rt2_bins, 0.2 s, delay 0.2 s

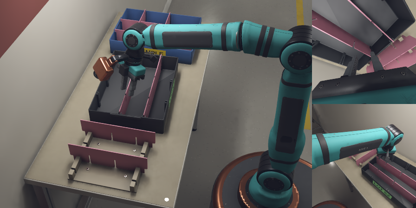R 680 -16 135, 15 21 -97, -79 61 1, 38. Camera 315 1070 1155, 16 -70 -69, -97 -23 0

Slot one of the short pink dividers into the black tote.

0 125 146 128 129 125 101 167
